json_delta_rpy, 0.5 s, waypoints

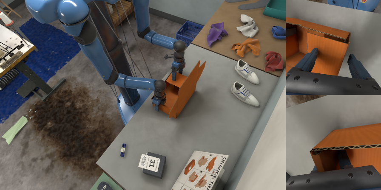R 384 -126 851, 1 -22 -97, -4 97 -22, 27. L 373 124 930, 13 -32 -94, -4 94 -33, 84. Base. Camera 805 -537 2030, -42 31 -85, 77 62 -15

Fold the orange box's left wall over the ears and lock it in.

{"right": {"position": {"x": -0.4, "y": 0.5, "z": -4.3}, "rotation": {"roll": -1.7, "pitch": -0.2, "yaw": 0.0}, "grip": 0.24}, "left": {"position": {"x": 2.5, "y": -16.7, "z": -21.8}, "rotation": {"roll": 14.0, "pitch": 4.6, "yaw": -0.2}}}
